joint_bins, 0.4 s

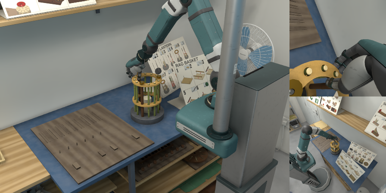R joints -1 27 116 -3 -25, 610 12 1081, 10 -25 -96, 93 36 0, 22, tips 16 28 124, 22 65 126, 4 66 125. Torso joints 778. Base. Camera -540 907 1764, 67 -56 -48, -65 -76 -2

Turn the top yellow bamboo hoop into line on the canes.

138 135 113 142 161 20 128 128 128 128 127 127 128 128 128 128 128 128 128
